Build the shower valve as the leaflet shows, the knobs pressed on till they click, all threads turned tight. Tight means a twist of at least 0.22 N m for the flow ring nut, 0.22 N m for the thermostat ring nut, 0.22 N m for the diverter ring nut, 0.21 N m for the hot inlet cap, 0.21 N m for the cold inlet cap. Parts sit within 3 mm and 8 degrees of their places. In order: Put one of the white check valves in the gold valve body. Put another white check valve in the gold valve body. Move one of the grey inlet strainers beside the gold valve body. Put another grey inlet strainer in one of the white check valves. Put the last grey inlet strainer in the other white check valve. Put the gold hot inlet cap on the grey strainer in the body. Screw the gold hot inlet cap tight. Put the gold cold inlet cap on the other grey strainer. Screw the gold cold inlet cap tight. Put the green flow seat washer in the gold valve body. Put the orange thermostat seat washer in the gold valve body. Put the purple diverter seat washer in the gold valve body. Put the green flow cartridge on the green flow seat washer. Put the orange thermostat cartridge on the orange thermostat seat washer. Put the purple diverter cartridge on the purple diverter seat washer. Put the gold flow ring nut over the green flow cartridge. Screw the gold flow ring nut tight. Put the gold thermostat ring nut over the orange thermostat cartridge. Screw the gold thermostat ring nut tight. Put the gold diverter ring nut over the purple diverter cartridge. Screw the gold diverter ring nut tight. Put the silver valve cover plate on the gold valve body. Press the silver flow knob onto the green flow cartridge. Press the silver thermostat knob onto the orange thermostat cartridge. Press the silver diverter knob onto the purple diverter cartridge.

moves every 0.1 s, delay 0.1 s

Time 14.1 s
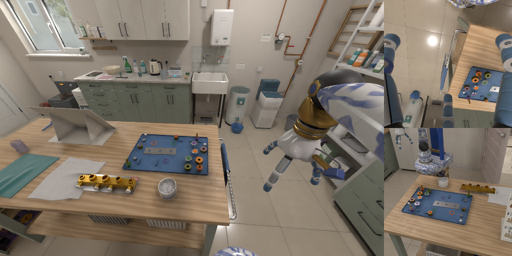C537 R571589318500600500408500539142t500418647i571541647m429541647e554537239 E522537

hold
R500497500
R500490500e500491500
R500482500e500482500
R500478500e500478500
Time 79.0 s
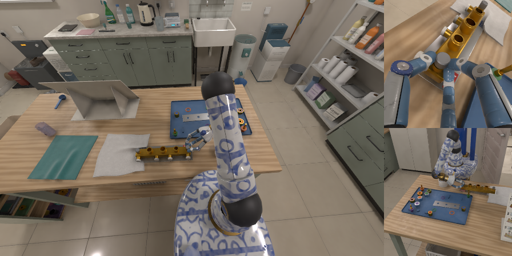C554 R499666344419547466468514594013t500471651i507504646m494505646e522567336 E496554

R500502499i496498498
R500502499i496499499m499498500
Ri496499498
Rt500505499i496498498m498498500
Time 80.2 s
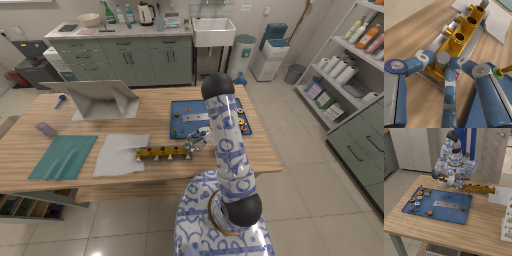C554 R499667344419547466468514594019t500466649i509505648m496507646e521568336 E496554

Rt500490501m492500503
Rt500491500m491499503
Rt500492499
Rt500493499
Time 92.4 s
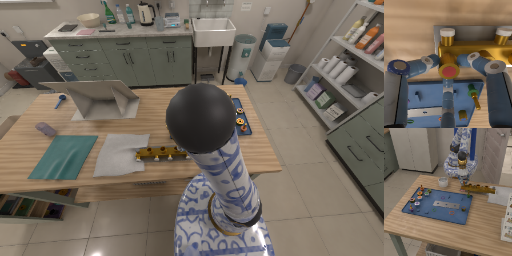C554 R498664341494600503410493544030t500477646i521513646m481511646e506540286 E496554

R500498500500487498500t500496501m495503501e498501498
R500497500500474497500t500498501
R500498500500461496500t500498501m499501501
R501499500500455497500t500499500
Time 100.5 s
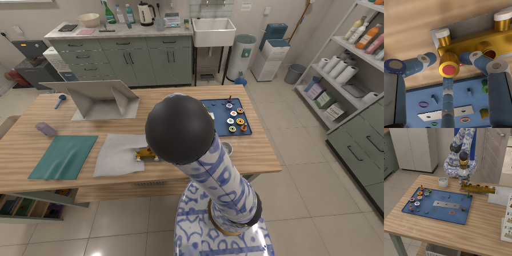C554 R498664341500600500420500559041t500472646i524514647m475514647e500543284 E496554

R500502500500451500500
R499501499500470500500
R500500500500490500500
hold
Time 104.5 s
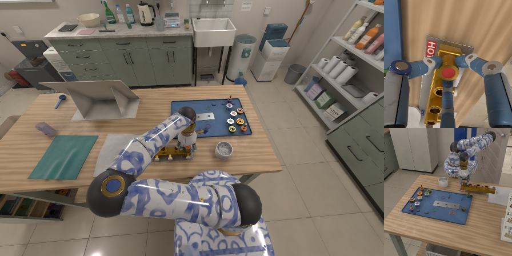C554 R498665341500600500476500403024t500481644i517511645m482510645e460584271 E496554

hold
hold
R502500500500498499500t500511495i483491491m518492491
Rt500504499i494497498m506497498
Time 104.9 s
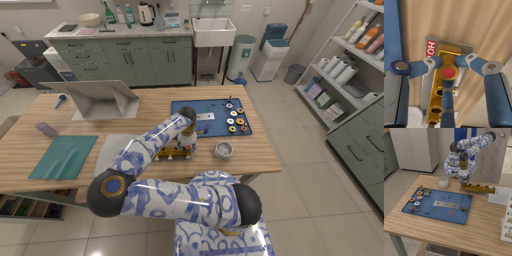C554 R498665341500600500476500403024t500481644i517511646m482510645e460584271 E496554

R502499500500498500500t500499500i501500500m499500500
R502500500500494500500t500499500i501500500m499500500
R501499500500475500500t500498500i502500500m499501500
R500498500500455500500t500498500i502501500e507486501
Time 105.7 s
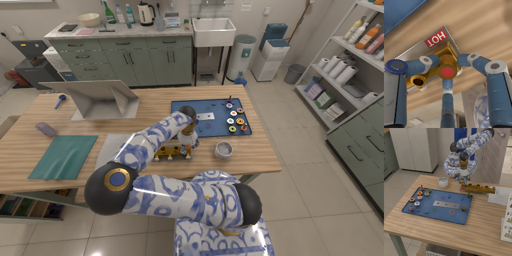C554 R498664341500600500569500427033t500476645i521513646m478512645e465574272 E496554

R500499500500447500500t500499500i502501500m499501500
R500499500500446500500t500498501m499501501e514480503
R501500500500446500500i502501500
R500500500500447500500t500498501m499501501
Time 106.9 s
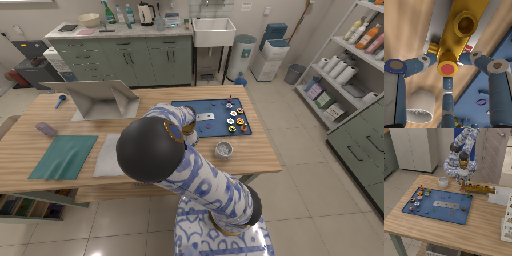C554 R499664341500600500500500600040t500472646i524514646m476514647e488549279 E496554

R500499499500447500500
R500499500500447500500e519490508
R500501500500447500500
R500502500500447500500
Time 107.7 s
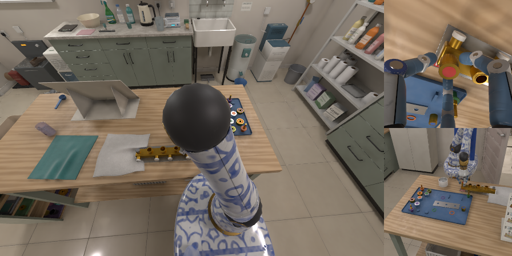C554 R498665341500600500400500499040t500472646i524514646m476514647e504541287 E496554

hold
hold
Rt500502500i498499500m503499500
R500500500500502500500t500505500i497498500m504498500
Rm504498500
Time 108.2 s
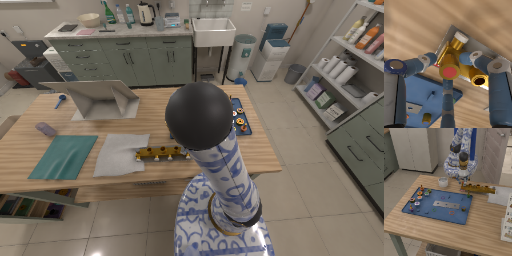C554 R499665341500600500400500495039t500472646i524514646m476514647e505541288 E496554

R500500500500502500500t500504500i497498500m504498500
R500500500500502500500t500501500i499500500m501499500
R500500500500502500500t500508497i489494496m511494495
R500500500500502500500t500517492i479488489m521488488
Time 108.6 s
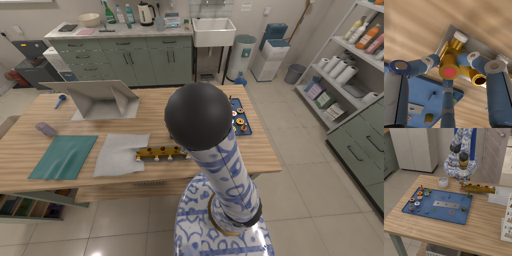C554 R498665341500600500400500498031t500477646i521512646m480512647e505541288 E496554

R500499500500504500500t500521489i473485483m527484482
R500499500500514500500t500513494i480490489m520489489
R501499500500527500500i481491490m518490490
R500499500500540500500t500511495i482492491e486505493
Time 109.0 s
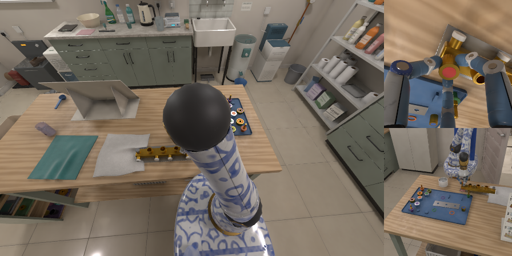C554 R498665341500600500400500509024t500481645i519510645m483510645e504541287 E496554

R500499500500550500500m517491491
R500499500500554500500
R500500500500556500500t500511495i483493491m516491491e479510490
R500499501500556500500i483493492m516492492
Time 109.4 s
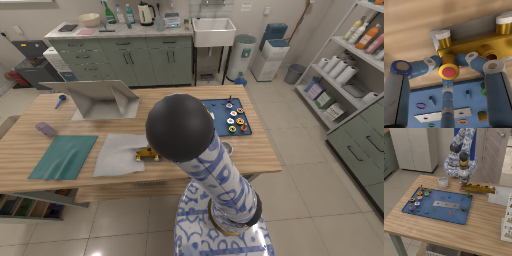C554 R498665341500600500440500580025t500481645i520510646m483510645e495545283 E496554

R500499501500555500500t500510495m515492492e477514490
R501500501500555500500
R501500501500555500500i484494492
R501499502500555500500t500512495i483494492m516492492e477518490
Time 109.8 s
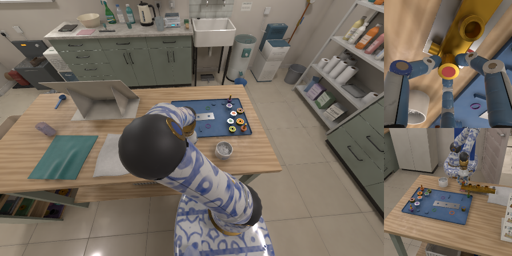C554 R498665341500600500510500599025t500480645i519509645m482509645e488550280 E496554

R501499502500555500500t500513494i481493491m517492491
R501500501501556500500t500515493i480493490m518492490
R501500501501556500500t500514493i482493491e478521492
R501500501500555500500t500514494m518492491
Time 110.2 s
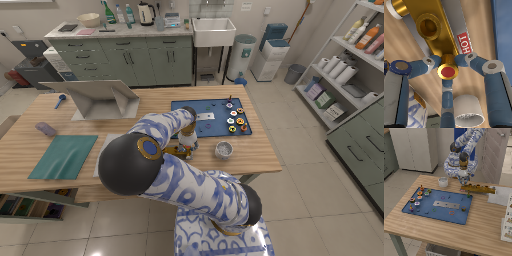C554 R498665341499600500588500548025t500480646i518509645m482509645e475560275 E496554

R502500502500555500500i483493492m517492491e481523495
R502499502500555500500
R502500501500555499500t500513494i485493492m518493491
R502500501500556500500e485523497
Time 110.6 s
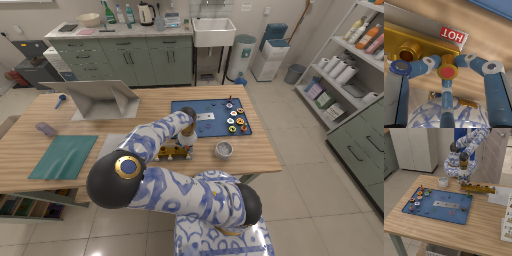C554 R498665341499600500597501476025t500480646i518510645m481509646e470567273 E496554

R502500501500556500500t500511495i487493493m517494492
R502500501499555500500i488494494m516494493
R502500501499555500500t500510496e489521500
R502500501500556499500
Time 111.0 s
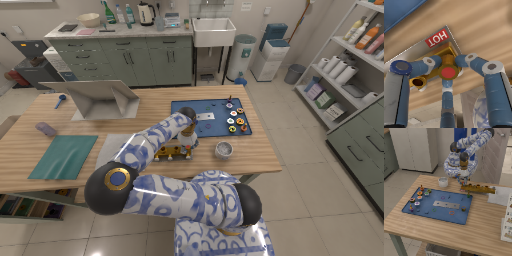C554 R498665341499600500546500411025t500480645i518510645m481510646e464576272 E496554

R502500500500552499500t500509496m515494493
R502500500500532500500t500508496i489493494m514494493
R502500500t500507497m513494494
Ri490494495
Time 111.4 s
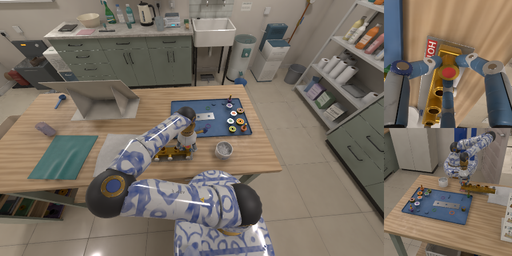C554 R498665341500600501476501403025t500481645i519511646m482511646e461583271 E496554

Ri489494495m514494494
Rt500506497i491495496m511495495
Rt500502499i497498499m504498499
R502500500499498500500t500499500i501500500m499500500e498503502
Rt500499500i501501500m499501500e499502503
R502500500500494500500t500498500i502501500m499501500
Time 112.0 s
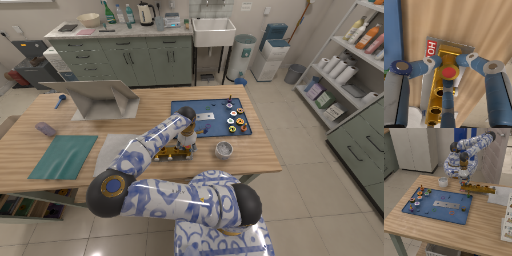C554 R498665341500600500477500403028t500480645i520511646m480511647e460584271 E496554

R502499499500475499500t500497500i502501500m499501500
R501498499500456499500t500496500i503501500m498502500
R500498500500448500500i502501500m498502499e508483500
R500498500500447500500
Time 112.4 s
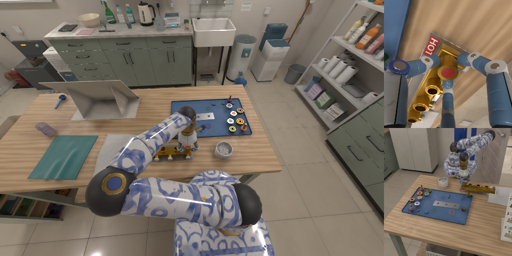C554 R498665341500600500524500403034t500476645i522513646m478513647e463578271 E496554

R500498500500447500500t500498501
R500499500500446500500t500497501i501501501e512480502
R501500500500446500500m499500501
R500500500500447500500i501501500
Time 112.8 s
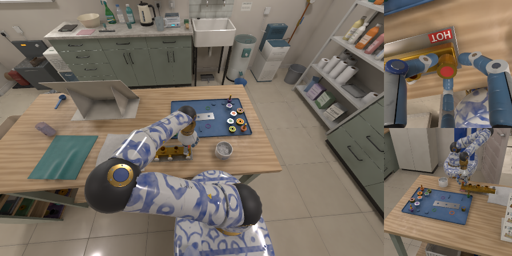C554 R498664341500600500582500443037t500474646i523513646m476514646e467571272 E496554

R500499500500447500500t500499500e514481503
R500499500501446500500
R500500500501446500500
R501499500500447500500e518481506
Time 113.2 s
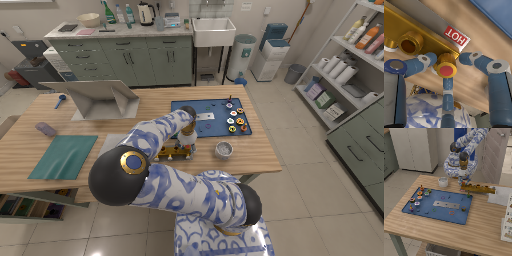C554 R498664341500600500597500522040t500472646i524514646m476514647e474562274 E496554

R500499500500447500500
R500500500500447500500
R500500500500447500500e520483509
R500499500500447500500
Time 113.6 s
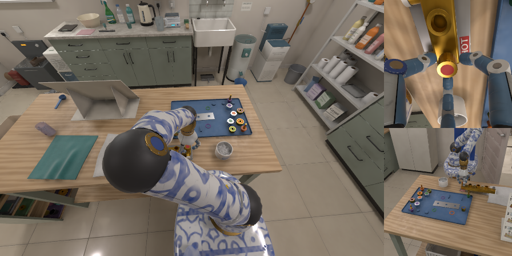C554 R499664341500600500550500587040t500472646i524514646m476514647e483553277 E496554

R500499500500446499500
R501499500500446500500e521487509
R500500500500447500500
R500500500500447500500
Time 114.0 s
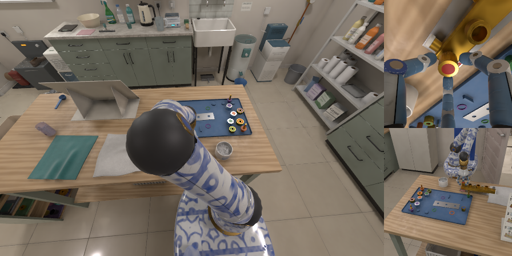C554 R499664341500600500459500591040t500472646i524514646m476514647e495545282 E496554

R500500500500447500500
R500501500500447500500e515494508
R500502500500447500500
R500502499500451500500
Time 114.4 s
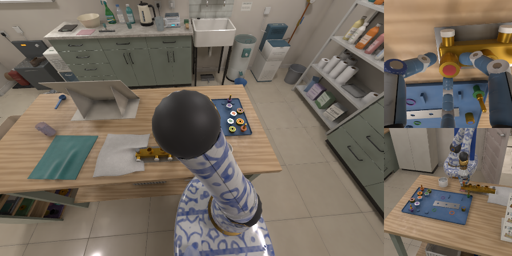C554 R498665341500600500405500532040t500472646i524514646m476514647e503542287 E496554

R501501500500470500500
R500500500500490500500
hold
hold
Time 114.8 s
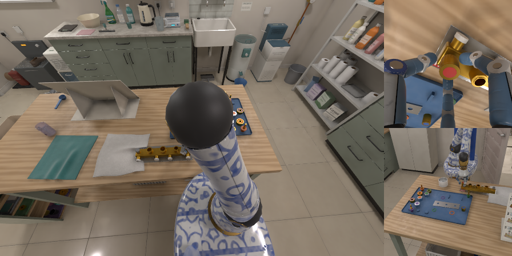C554 R498665341500600500400500495040t500472646i524514646m476514647e505541288 E496554

Rt500502500i498499500m503498500
R500500500500502500500t500504500i496498500m505497500
Rt500504500
R501500500500502500500t500504500i496498500m504498499
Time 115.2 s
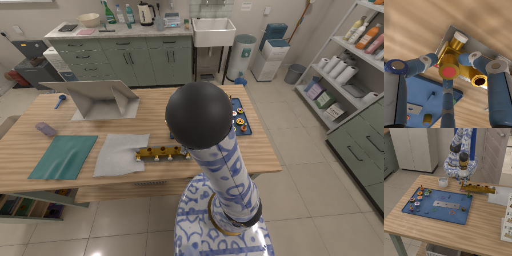C554 R498665341500600500400500497034t500475646i522513646m479512647e505541288 E496554

Rt500502499i497498499m504498498
R500500500500502500500t500513495i484490492m517490491
R500500500500502500500t500523488i471483481m529483481
R500499500500504499500t500528483i463479470m536479470
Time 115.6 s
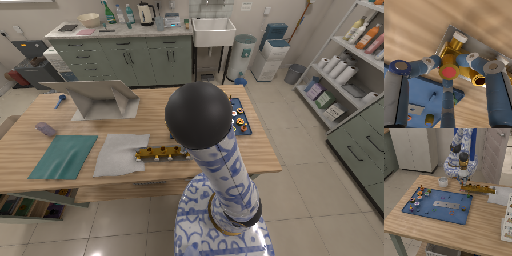C554 R498665341500600500400500499025t500481645i519511646m482510645e505541288 E496554

R501499500500515500500t500525485i466480473m534481473e493502496
R501499500500528500500t500523486i468481475m532482475
R500499500500541500500t500522487i469483477m531482477
R500499500500552500500t500521488i469484478m530482478
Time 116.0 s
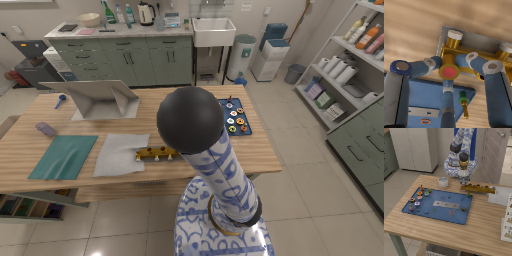C554 R498665341500600500408500540023t500481644i519510645m484510645e501543286 E496554

R500499500500556500500e480509490
R500499500500557500500
R500499500500557500500i469485479m528483479e478512489
R501499501500557500500
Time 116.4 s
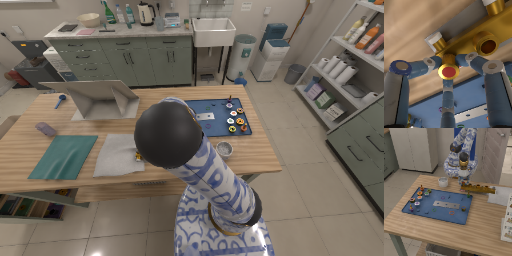C554 R498665341500600499472500596023t500481644i519510645m484509645e492547282 E496554

R500499501500557500500e476515489
R500499501500557500500
R501499502500557500500
R501499502500557500500e477520490
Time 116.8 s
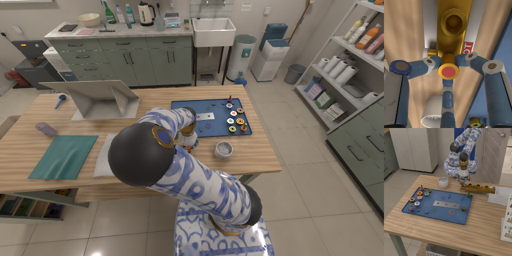C554 R498665341499600499556501583023t500480645i519509645m484509645e482554278 E496554

R501499502500557499500i469487479
R501499502500558499500
R501499502501558500500e480522493
R502499502501557500500t500523487i469486479m531484478
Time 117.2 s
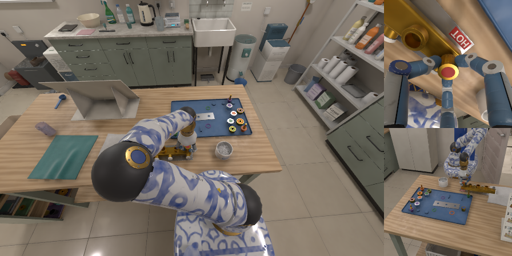C554 R498665341500600500600500508023t500480645i518510645m483508645e472564274 E496554

R502499501500557500500e484522496
R502499501500555500500
R502499501500544499500
R502499501500531499500i471485480m531485478e492513499
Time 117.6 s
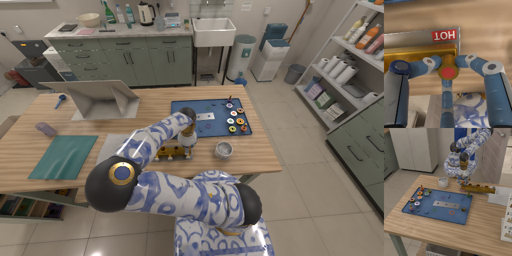C554 R498665341500600500576500435023t500481645i517511645m482508645e466573272 E496554

R502499501500516500500
hold
R503499501
hold
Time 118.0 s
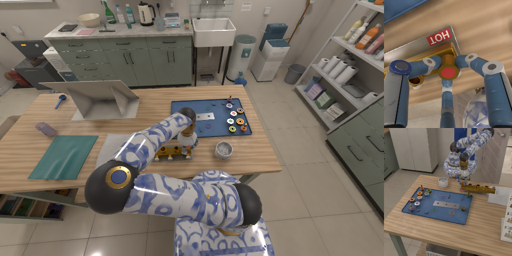C554 R498666341500600500566500425023t500481644i517511645m482509645e465574272 E496554

R503499501500502499500
R503499501500511500500
R503499501500523500500
R503499501500535499500e493514499
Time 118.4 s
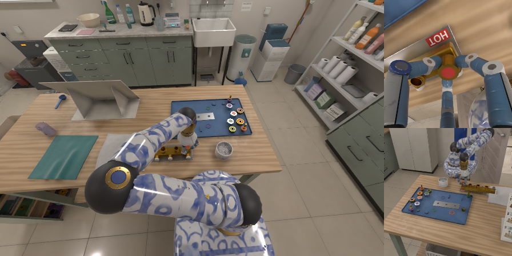C554 R498666341499600500556501417023t500481644i517511645m482509645e465575272 E496554

R502499501500543499500t500522488i471484480m532485477
R502499501500537500500e493514500
R503499500500526500500
R503499500500514500500
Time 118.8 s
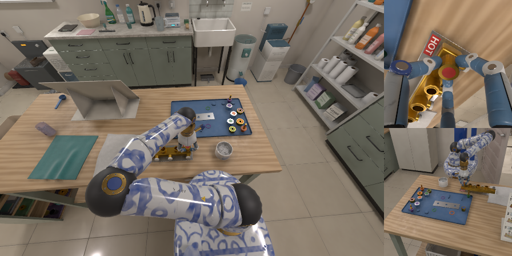C554 R498666341500600500499500400023t500481644i518511645m483509645e461582271 E496554

Rt500520488m531485478
Rt500520489
R503499500499500499500i471485481m531485479
hold
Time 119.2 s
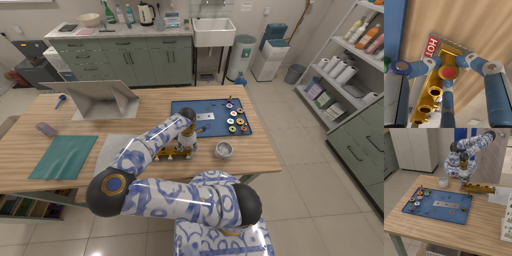C554 R498666341500600500495500400023t500481644i518511645m483509645e461582271 E496554

hold
R503499500500499500500t500515493i478488487m524488486
R503499500500498500500t500505498i492496497m509496497
Rt500499500i501500500m500501500
R502499500500494499500t500499500i501500500m500501500
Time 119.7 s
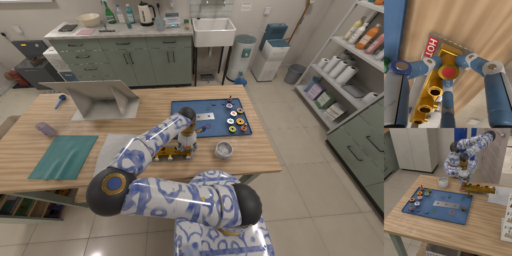C554 R498666341500600500496500400025t500481645i518511646m482510646e461582271 E496554

R502499500500474499500t500498499i501501499m500500499
R502498500500454500500t500498500i502501500m500501499e508485501
R501498499500446500500t500497500i503501500m500501499
R501498499500444500500m500501499
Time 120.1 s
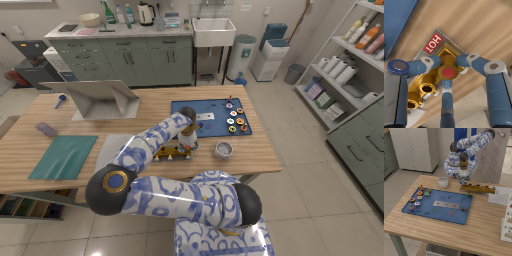C554 R498665341500600500533500406030t500478644i520512646m478511647e463578272 E496554

R501498500500444500500t500499500e512479502
R500499500500444500500t500501500
R500501500500444500500
R501501500500445500500e515480505
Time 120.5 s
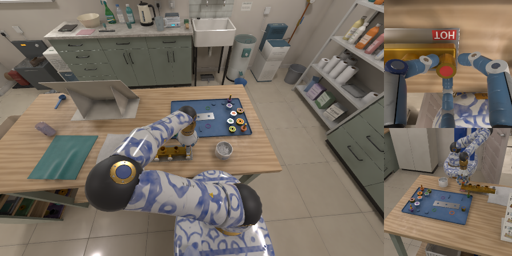C554 R498664341500600500593500464033t500476645i522513646m478512646e469569273 E496554

R500501500501445500500
R500502500501448500500
R501501500500468500500t500502499
hold
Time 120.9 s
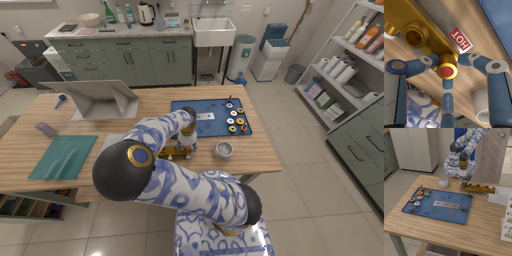C554 R498665341500600500587500550034t500476645i522513646m478512646e477558276 E496554

R500500499500499500500
hold
R500499500t500497502i499499501m501500501
Rt500496502i497498501m503499501
